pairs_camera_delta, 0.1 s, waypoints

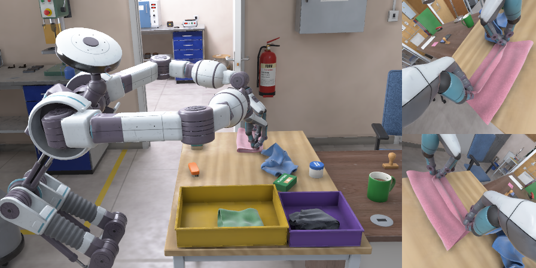R 244 45 1815, -4 94 34, 91 -10 40, 0, tips 19 53 152, 32 63 154, 6 61 152. L 273 -36 2015, -3 91 42, -82 -26 51, 0, tips 20 -45 154, 27 -65 155, 6 -64 154. Base. Camera 757, -3 -93 -37

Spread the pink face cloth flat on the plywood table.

R: position x=+0 y=+0 z=+0 rotation rx=+0.0 ry=+0.0 rz=-0.1 thumb thumb_x=+3 thumb_y=+0 thumb_z=-2 index index_x=-2 index_y=+5 index_z=-1 middle middle_x=+0 middle_y=+12 middle_z=+2 | L: position x=+0 y=+0 z=+0 rotation rx=+0.1 ry=+0.0 rz=+0.0 thumb thumb_x=+3 thumb_y=-8 thumb_z=-4 index index_x=+2 index_y=-1 index_z=-2 middle middle_x=+0 middle_y=-9 middle_z=+0 | base forward=+0 left=+0 turn_left=+0.1
